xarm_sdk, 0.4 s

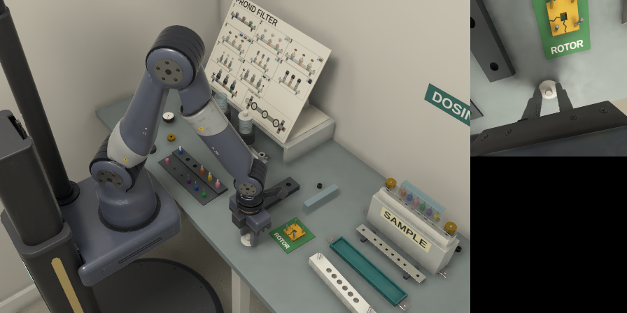R 269 -247 824, 0 0 -100, 1 -100 0, 30. Base. Camera -233 -850 1892, 43 57 -70, 79 -61 -1
arm.set_servo_cartesian([268.5, -247.2, 823.7, 179.8, 0.2, 0.3])
arm.set_gripper_position(231)
base.move(0.0, 0.0, 0.0)

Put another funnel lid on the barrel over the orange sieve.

arm.set_servo_cartesian([268.2, -247.0, 824.1, 179.8, 0.2, 0.3])
arm.set_gripper_position(64)
base.move(-0.2, 0.0, 0.0)
